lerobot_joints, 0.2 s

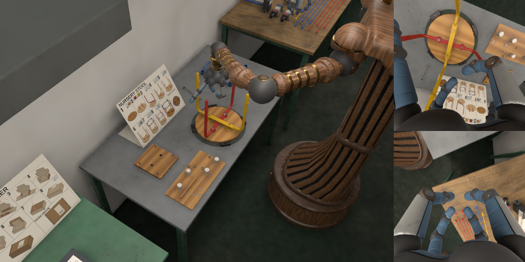R joints 83 86 -82 117 90 -98 98, 539 -486 388, 0 0 -100, 43 -90 0, 40, tips 0 -30 179, 30 0 179, 0 30 179, -29 0 178. L joints 69 97 -101 111 92 -76 14, 617 403 301, 1 0 -100, -89 46 -1, 23, tips 0 21 163, 146 0 157, 0 -21 163, -146 0 158. Torso joints 377. Base. Camera -42 1617 1579, 35 -55 -75, -84 -54 1
{"right_j1.pos": 83.3, "right_j2.pos": 86.5, "right_j3.pos": -82.4, "right_j4.pos": 117.4, "right_j5.pos": 90.4, "right_j6.pos": -98.2, "right_j7.pos": 98.4, "right_grip.pos": 20, "right_thumb_x.pos": 0.0, "right_thumb_y.pos": -29.8, "right_thumb_z.pos": 178.6, "right_index_x.pos": 30.0, "right_index_y.pos": -0.2, "right_index_z.pos": 178.7, "right_middle_x.pos": -0.1, "right_middle_y.pos": 29.7, "right_middle_z.pos": 178.5, "right_ring_x.pos": -29.3, "right_ring_y.pos": -0.1, "right_ring_z.pos": 178.5, "left_j1.pos": 68.5, "left_j2.pos": 96.6, "left_j3.pos": -101.5, "left_j4.pos": 110.9, "left_j5.pos": 91.9, "left_j6.pos": -76.3, "left_j7.pos": 14.0, "left_grip.pos": 12, "left_thumb_x.pos": 0.0, "left_thumb_y.pos": 21.2, "left_thumb_z.pos": 163.1, "left_index_x.pos": 146.4, "left_index_y.pos": -0.1, "left_index_z.pos": 157.0, "left_middle_x.pos": -0.1, "left_middle_y.pos": -20.9, "left_middle_z.pos": 163.0, "left_ring_x.pos": -145.9, "left_ring_y.pos": 0.2, "left_ring_z.pos": 157.6, "t1.pos": 376.6, "forward.pos": 0.0, "left.pos": 0.0, "turn_left.pos": 0.0}

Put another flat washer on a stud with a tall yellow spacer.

{"right_j1.pos": 83.3, "right_j2.pos": 86.5, "right_j3.pos": -82.3, "right_j4.pos": 117.4, "right_j5.pos": 90.4, "right_j6.pos": -98.3, "right_j7.pos": 98.4, "right_grip.pos": 20, "right_thumb_x.pos": 0.0, "right_thumb_y.pos": -29.8, "right_thumb_z.pos": 178.6, "right_index_x.pos": 30.1, "right_index_y.pos": -0.2, "right_index_z.pos": 178.7, "right_middle_x.pos": -0.1, "right_middle_y.pos": 29.8, "right_middle_z.pos": 178.5, "right_ring_x.pos": -29.4, "right_ring_y.pos": -0.1, "right_ring_z.pos": 178.4, "left_j1.pos": 71.8, "left_j2.pos": 99.0, "left_j3.pos": -98.0, "left_j4.pos": 109.9, "left_j5.pos": 96.0, "left_j6.pos": -79.5, "left_j7.pos": 9.9, "left_grip.pos": 12, "left_thumb_x.pos": 0.0, "left_thumb_y.pos": 21.3, "left_thumb_z.pos": 163.1, "left_index_x.pos": 147.1, "left_index_y.pos": -0.1, "left_index_z.pos": 157.1, "left_middle_x.pos": -0.1, "left_middle_y.pos": -21.1, "left_middle_z.pos": 163.0, "left_ring_x.pos": -146.3, "left_ring_y.pos": 0.2, "left_ring_z.pos": 157.9, "t1.pos": 376.3, "forward.pos": 0.0, "left.pos": 0.2, "turn_left.pos": 0.0}
